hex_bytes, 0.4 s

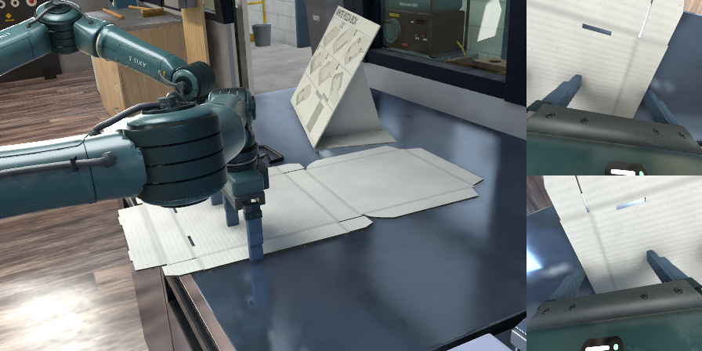R -62 425 766, 0 100 1, -34 -1 94, 110. L -138 425 964, 1 100 -1, -35 1 93, 110. Camera 1339, -3 39 92, 100 7 0

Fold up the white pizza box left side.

7FD84C7B198A7FB8040007FC7B87AC65D7FC7FC000
